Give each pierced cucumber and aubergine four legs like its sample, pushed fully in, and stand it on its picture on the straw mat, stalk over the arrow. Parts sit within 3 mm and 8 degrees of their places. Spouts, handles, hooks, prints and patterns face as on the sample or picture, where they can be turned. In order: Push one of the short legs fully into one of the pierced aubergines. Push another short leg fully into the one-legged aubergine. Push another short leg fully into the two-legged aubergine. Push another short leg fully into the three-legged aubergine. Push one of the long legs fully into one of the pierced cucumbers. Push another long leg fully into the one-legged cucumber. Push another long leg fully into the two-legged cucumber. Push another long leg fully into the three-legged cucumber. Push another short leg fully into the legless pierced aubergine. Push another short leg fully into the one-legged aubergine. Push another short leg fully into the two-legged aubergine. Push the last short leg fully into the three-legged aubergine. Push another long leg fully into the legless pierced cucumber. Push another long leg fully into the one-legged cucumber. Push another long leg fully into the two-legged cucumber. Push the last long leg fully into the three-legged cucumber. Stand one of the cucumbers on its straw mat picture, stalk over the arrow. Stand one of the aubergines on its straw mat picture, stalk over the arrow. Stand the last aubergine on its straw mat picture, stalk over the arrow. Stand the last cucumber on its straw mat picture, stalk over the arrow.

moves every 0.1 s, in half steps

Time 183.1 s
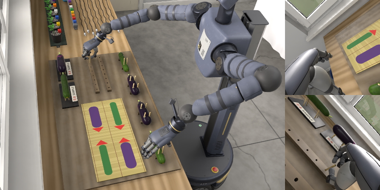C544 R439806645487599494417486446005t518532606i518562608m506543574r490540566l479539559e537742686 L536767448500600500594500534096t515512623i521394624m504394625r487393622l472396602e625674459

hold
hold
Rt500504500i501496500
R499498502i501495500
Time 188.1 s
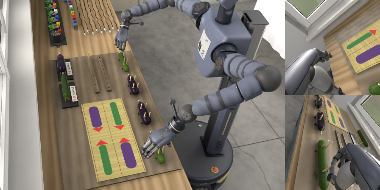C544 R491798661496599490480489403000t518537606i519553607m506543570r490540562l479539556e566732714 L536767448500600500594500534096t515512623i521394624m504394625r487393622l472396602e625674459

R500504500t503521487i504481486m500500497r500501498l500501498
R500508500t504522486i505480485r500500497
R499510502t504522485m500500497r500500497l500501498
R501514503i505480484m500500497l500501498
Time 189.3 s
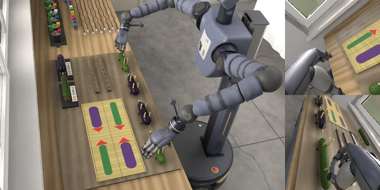C544 R491802661495599490480489403000t518538605i519553607m506545563r490542556l478542551e566734714 L536767448500600500594500534096t515512623i521394624m504394625r487393622l472396602e625674459

R501522503
hold
hold
R501520503t501512494i502488493
R501516503t500500501i500499500
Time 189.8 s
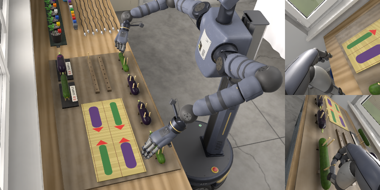C544 R491802661495599490480489403000t518538605i519553607m506545563r490542556l478542551e566734714 L536767448500600500594500534096t515512623i521394624m504394625r487393622l472396602e625674459

R499512502t500498500i500501500
R498498499t500496500i499503500
R501488498499500502500t500495500i499505500
R501484498t500496500i499507500m500499503r500499502l500499501
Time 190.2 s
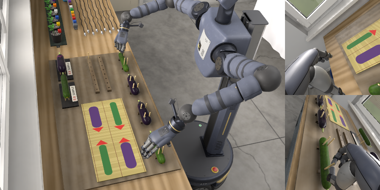C544 R491802661496599490480489403000t518535605i519555607m506545563r490542556l478542551e566734714 L535767448500600500594500534096t515512623i521394624m504394625r487393622l472396602e625674459

R501482498t500498501r500499504l501497503
R496478500500502500500i500504501m500500506l500499503
R480474500498508499500i500502501m500500506r500499506l501499505
R462476496498516499500m500500506
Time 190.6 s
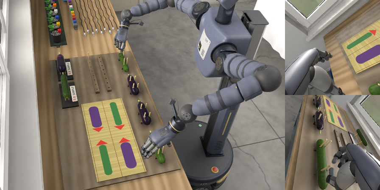C544 R489798661495599489477489403005t518533606i518561608m506544569r490541561l478540555e566733714 L536767448500600500594500534096t515512623i521394624m504394625r487393622l472396602e625674459

R442486493499524497500m500500505r500499505l501499504
R423494491499530497500r500500502
R412500491499536497500r500500502e450508469
R409502492499538497500l500500501
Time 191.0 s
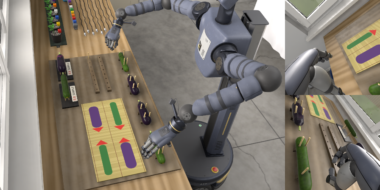C544 R474796659495599489457488411005t518533606i518562608m506544574r490540566l479539559e558735709 L536767448500600500594500534096t515512623i521394624m504394625r487393622l472396602e625674459

R409502492501536498500
R412504491501536498500
R409504492500538500500
R409504492498538499500
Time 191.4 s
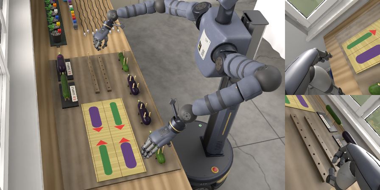C544 R457796658495599490437489423005t518533606i518562608m506544574r490540566l478539560e546737699 L536767448500600500594500534096t515512623i521394624m504394625r487393622l472396602e625674459

R414506492499536497500
R422510493501532498500
R443518494502524501500
R464528497502516501500
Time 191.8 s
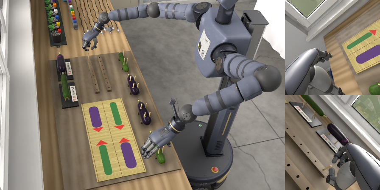C544 R439798656495599490419490442005t518533606i518562608m506544574r490540566l478539560e536739686 L536767448500600500594500534096t515512623i521394624m504394625r487393622l472396602e625674459

R483534499500508500500
R496532500
R500524500
R501514498
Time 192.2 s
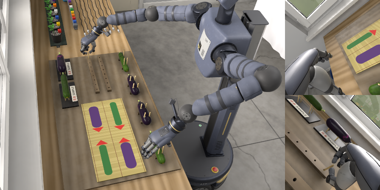C544 R436805656494599491417490446005t518533606i518562608m506544574r490540566l478539560e534742681 L536767448500600500594500534096t515512623i521394624m504394625r487393622l472396602e625674459

R501508498
hold
hold
hold
Rt500505500i500495500
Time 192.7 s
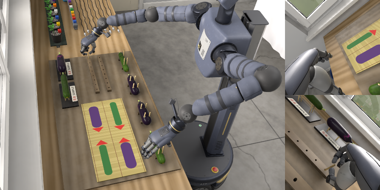C544 R436806655494599491417490446005t518533606i518562608m506544574r490540566l478539560e534742680 L536767448500600500594500534096t515512623i521394624m504394625r487393622l472396602e625674459

hold
Ri501495500
Ri501494500
hold
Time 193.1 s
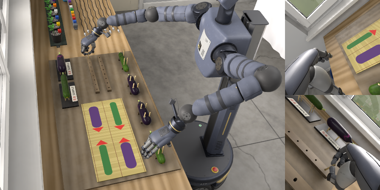C544 R436806655494599491417490446000t518537606i519556608m506544574r490540566l478539560e534742680 L536767448500600500594500534096t515512623i521394624m504394625r487393622l472396602e625674459

Rt500497500i500499499
Rt500499499i500499498m500500499r500500499l501500499
Rm500500497r500500497l501500498
Rt500502499i500498499
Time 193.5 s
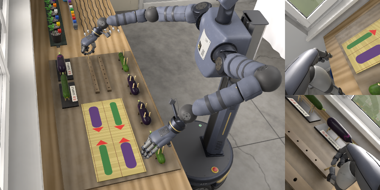C544 R436806655494599491417490446000t518536606i519554607m507544572r490540564l479539558e534742680 L536767448500600500594500534096t515512623i521394624m504394625r487393622l472396602e625674459

Rm500500497r500500497l500500498
Rt500501500r500501498l500501498
hold
hold
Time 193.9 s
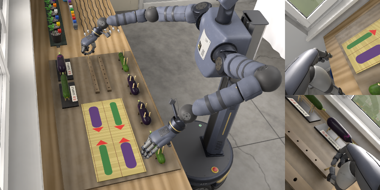C544 R436806655494599491417490446000t518536606i519553607m507544570r490541562l479540556e534742680 L536767448500600500594500534096t515512623i521394624m504394625r487393622l472396602e625674459

R500496500e498490504
R502488501
R503474503
R505464502500498500500
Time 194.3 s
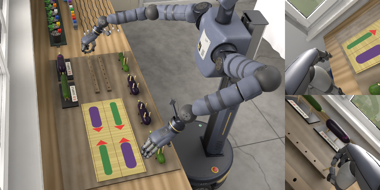C544 R436803656494599491417490446000t518536606i519553607m507544570r490541562l479540556e534740683 L536767448500600500594500534096t515512623i521394624m504394625r487393622l472396602e625674459

R515454505500492500500
R531450510502486501500
R548458515501478503500
R563472520501472503500
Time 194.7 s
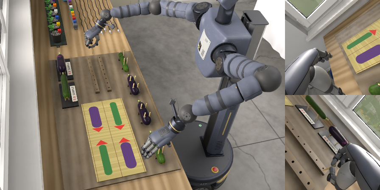C544 R444793658494599491424489435000t518536606i519553607m507544570r490541562l479540556e539736692 L536767448500600500594500534096t515512623i521394624m504394625r487393622l472396602e625674459

R573486524501468503500
R579496525502466501500
R582502526502466501500e553494548
R582502526502464501500e548486544
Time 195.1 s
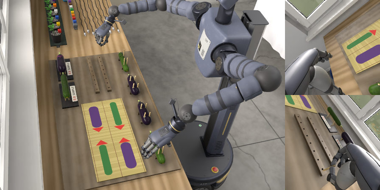C544 R461792664494599492443490419000t518536606i519553607m507544570r490541562l479540556e550735703 L536767448500600500594500534096t515512623i521394624m504394625r487393622l472396602e625674459

R582502528501464503500
R581504525503466503500
R577506519504468502500
R572508511502468501500
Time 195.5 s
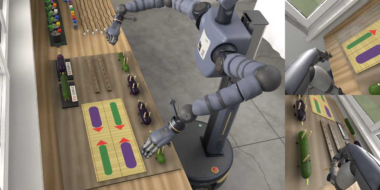C544 R476793668493600493462491408000t518536606i519553607m507544570r490541562l479540556e561732711 L536767448500600500594500534096t515512623i521394624m504394625r487393622l472396602e625674459

R564510498500472500500
R555510490500478500500
R539508487500486500500
R524506491500492500500
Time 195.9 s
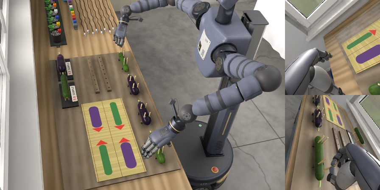C544 R489795667494599492479491403000t518536606i519553607m507544570r490541562l479540556e567731715 L536767448500600500594500534096t515512623i521394624m504394625r487393622l472396602e625674459

R511504494
hold
hold
hold
R498500495502500501500
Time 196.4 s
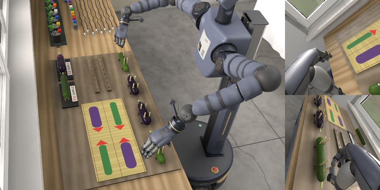C544 R489795666494599492480491402000t518536606i519553607m507544570r490541562l479540556e567731715 L536767448500600500594500534096t515512623i521394624m504394625r487393622l472396602e625674459

R497500488
R492498479503500499500
R490498474503500499500
R492502474
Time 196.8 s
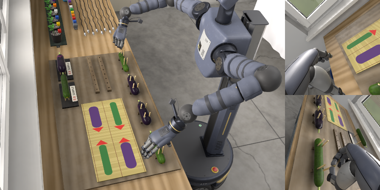C544 R488795662494600494480493402000t518536606i519553607m507544570r490541562l479540556e565732714 L536767448500600500594500534096t515512623i521394624m504394625r487393622l472396602e625674459

R493504481502500501500
R496504489
R499506497
R500510500
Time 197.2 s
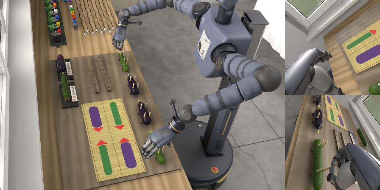C544 R487796660494600495480493402000t518536606i519553607m507544570r490541562l479540556e564733713 L536767448500600500594500534096t515512623i521394624m504394625r487393622l472396602e625674459

R500512500
R500510500
R500506500
R500504500
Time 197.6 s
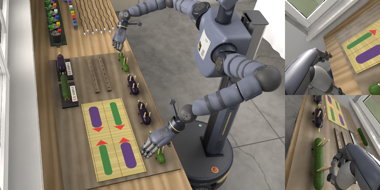C544 R487798660494600495480493402000t518536606i519553607m507544570r490541562l479540556e563734713 L536767448500600500594500534096t515512623i521394624m504394625r487393622l472396602e625674459

hold
hold
hold
Rt501507497i501494498
Rt502515492i503487493m500500498r500500499l500500499
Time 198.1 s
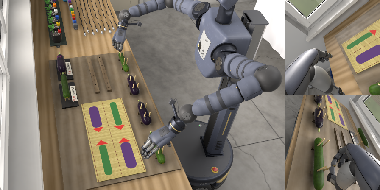C544 R487798660494600495480493402000t518537606i519553607m507544570r490541562l479540556e563734713 L536767448500600500594500534096t515512623i521394624m504394625r487393622l472396602e625674459

R500504500t503521486i504481486m500500497r500500497l500500498
R500508500t503522485i505481485m500500497
R501512503t502519488i504482487m500500497r500501497l501501498
R501514503m500500497r500501497l501501498
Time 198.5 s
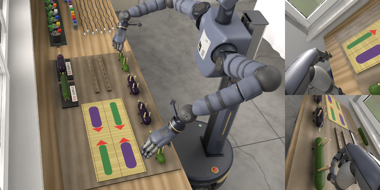C544 R487800660494600494480493402000t518537606i519552608m507544566r490541559l479541553e563734712 L536767448500600500594500534096t515512623i521394624m504394625r487393622l472396602e625674459

R499514502t503521486i505481485m500500497l500501498
R499514502t503523484i505479483r500501498l500501498
R501518503m500501498
R501520503
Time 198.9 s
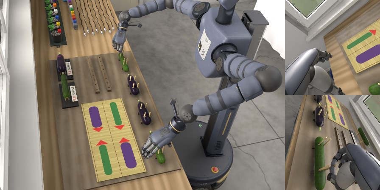C544 R487801660493600494480493402000t518537606i519553608m507545563r490542557l478542551e563735712 L536767448500600500594500534096t515512623i521394624m504394625r487393622l472396602e625674459

R500522504r499501499
R500520504e495498498
R503522503503500499500
R503524503
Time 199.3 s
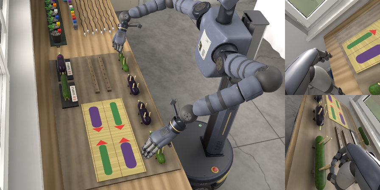C544 R487802660493600495480493402000t518537606i519553608m507545563r489543556l478542551e563734712 L536767448500600500594500534096t515512623i521394624m504394625r487393622l472396602e625674459

hold
hold
R503522503t501512493i502488493
R503518503t500500501i500499500
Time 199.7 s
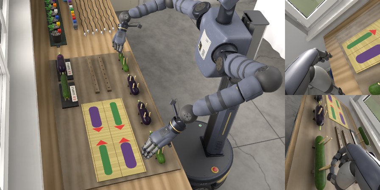C544 R487802660493600495480494402000t518537605i520553608m507545563r489543556l478542551e563734712 L536767448500600500594500534096t515512623i521394624m504394625r487393622l472396602e625674459

R501512503t500498500i500501500
R497500501500500500500t500497500i499503499
R500490500t500495501i499504500
R501484498t500494501i499508500m500499503r500499502l500499501
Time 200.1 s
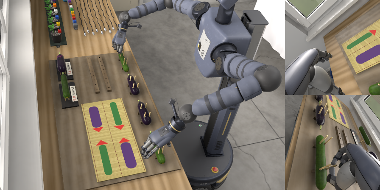C544 R487802660493600495480494402002t518534606i519556608m507545563r489543556l478542551e563734712 L536767448500600500594500534096t515512623i521394624m504394625r487393622l472396602e625674459

R501482498499500502500t500497500i499506500m500499507r500500504l501498505
R500478500t500500499m500498507r500499503l500499503
R500468500t500501500m500499507r500498506l501498505
R500458500m499500505l500499504
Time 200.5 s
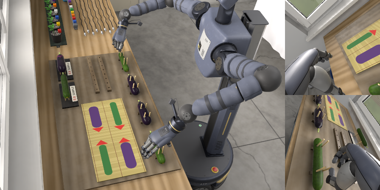C544 R487796660493600495480493402005t517532606i518562608m507543571r490541562l478540556e564732713 L536767448500600500594500534096t515512623i521394624m504394625r487393622l472396602e625674459

R500462500m500500502r500499505
R500472500m500501502r500500502
R498486499r500500502l501500501
Rl501500501
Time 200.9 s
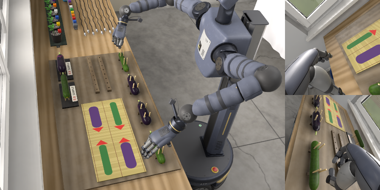C544 R487791660493600495480493402005t517532606i518562608m507544574r490540565l479539559e564731714 L536767448500600500594500534096t515512623i521394624m504394625r487393622l472396602e625674459

hold
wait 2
Rt500497504i500504505m499500504
Rt500485514i500517516m499504522
Rt500471518i502532517m498526543
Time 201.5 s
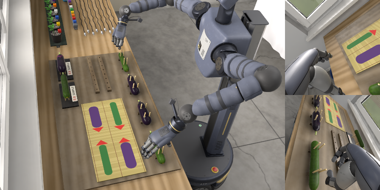C544 R487791660493600495480493402020t518523616i517573620m506544589r490540566l479539559e564731714 L536767448500600500594500534096t515512623i521394624m504394625r487393622l472396602e625674459

Rt499463512i504536510m499551545
Rt499471503i505522502m499552527
Rt498484498i504510498m502538507
Ri503504499m502518500
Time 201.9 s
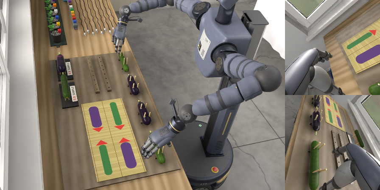C544 R487791660493600495480493402096t516489623i523602626m505601625r490540566l479539559e564731714 L536767448500600500594500534096t515512623i521394624m504394625r487393622l472396602e625674459

hold
hold
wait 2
Lr500502501
Li501500500m501500500r500525500l501510505
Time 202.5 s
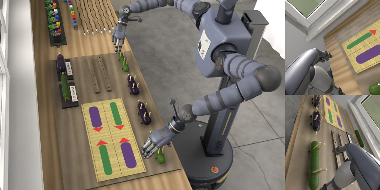C544 R487791660493600495480493402096t515488623i524605625m506606626r490540566l479539559e564731714 L536767448500600500594500534096t515512623i521394624m504394625r487393622l472396602e625674459

Li502500500m502500500r501555484l504540505
Li502500500r502559458l507562483
Lr502538446l506552457
Lr502512462l503524456
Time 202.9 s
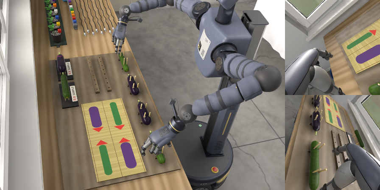C544 R487791660493600495480493402096t515488623i524605625m506606626r490540566l479539559e564731714 L536767448500600500594500534096t515512623i523394624m506394625r489459583l478459587e625674459

Lr501501485l500502474
Lr500500496l500499491
Ll500499497
Ll501500498
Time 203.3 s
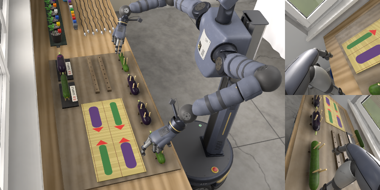C544 R487791660493600495480493402096t515488623i524605625m506606626r490540566l479539559e564731714 L536767448500600500594500534096t515512623i523394624m506394625r490460567l478461561e625674459

R502500501500502500500t500513502i500492501m500493500
R502500501500508500500t500517502i500488501m500488500
R502500501501516498500t500515501i500489500m500489500
R503500499499524497500t500503500m500489500
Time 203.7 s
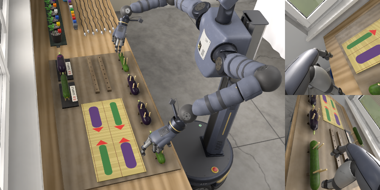C544 R487791660493600496471494404073t515504625i524592626m506594626r490540566l479539559e565730714 L536767448500600500594500534096t515512623i523394624m506394625r490460566l479461560e625674459

R503498499498530499500t500503500i500495499m500496500
R504500500498534499500m500495500
R506500501501536498500t500504500i500499500m500499500
R505500498501538498500t500517499i499494500m500492499r500500498l500500499
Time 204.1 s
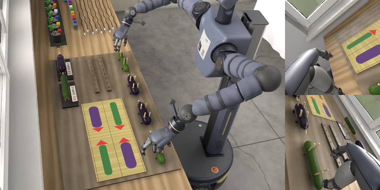C544 R488791660493600497448494415067t515507625i524589625m506589626r490540566l479539559e570728717 L536767448500600500594500534096t515512623i523394624m506394625r490460566l479461560e625674459

R503500499499538497500t500502500i500498500m500498500r501500500l500499500
R504500500499536497500t500496500i500499500
R504500500499536497500m500502500r500500501l500500501
R504500500499538497500i500502500
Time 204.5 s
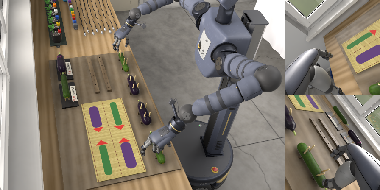C544 R489791660494600498429494430064t515507625i524586625m506587626r491540566l479539559e573725719 L536767448500600500594500534096t515512623i523394624m506394625r490460566l479461560e625674459

R504500500499538497500i500501500
R503500497498536499500
R503500497498536499500
R504500500499536497500
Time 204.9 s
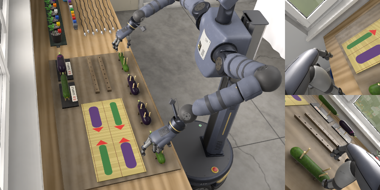C544 R490791659495600498411495455066t515506625i524587625m506587625r490540566l478539560e575725719 L536767448500600500594500534096t515512623i523394624m506394625r490460566l479461560e625674459

R502506501499534497500
R502514501498526499500
R502520501500518500500
R501522498
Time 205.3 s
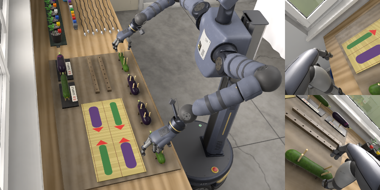C544 R490794659495600499404495471066t515506625i524587625m506587625r490540566l478539560e574726719 L536767448500600500594500534096t515512623i523394624m506394625r490460566l479461560e625674459

R501518498
R500508500501502498500
hold
R500498500500500500500
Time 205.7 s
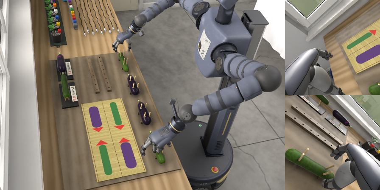C544 R490796659496600499404496472066t515506625i524587625m506587625r490540566l478539560e573727718 L536767448500600500594500534096t515512623i523394624m506394625r490460566l479461560e625674459

hold
hold
R500512500t500503500i500495500m500495500 L499502502503502497500
R500526500e491502496 L497506503508504497500
R501542498503500499500m500495500 L493510506514506493500
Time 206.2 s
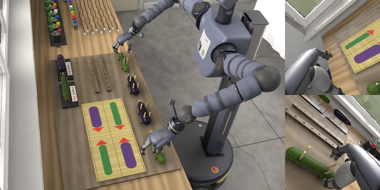C544 R490800659496600500404496472059t515508625i524583625m506583625r490540566l478539560e573728718 L535767449502600504595497533096t515512623i523394624m506394625r490460566l479461560e624674459

R499550497t500503500i500495500m500495500 L491516509519506491500
R502550496503500499500i500495500m500495500 L490518513523508488500
R500542500t500503500i500495500m500495500 L489518515525510489500
R500528500t500503500i500495500m500495500 L489518515525512489500
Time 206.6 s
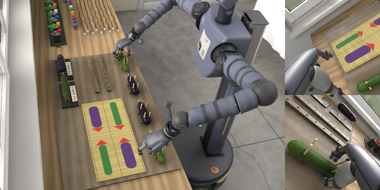C544 R490810659497600501404497472051t515511625i523577626m506577625r490540566l478539560e570732716 L533771452511597521596484525096t515512623i523394624m506394625r490460566l479461560e625686453

R500516500t500503500i500495500m500495500 L489520515525512487500
R500506500t500504500i500495500m500495500 L489520515525510487500
Rt499505500i500495500m500495500 L489520515525510489500
Rt499505500i500495500m500495500 L490518513524510491500
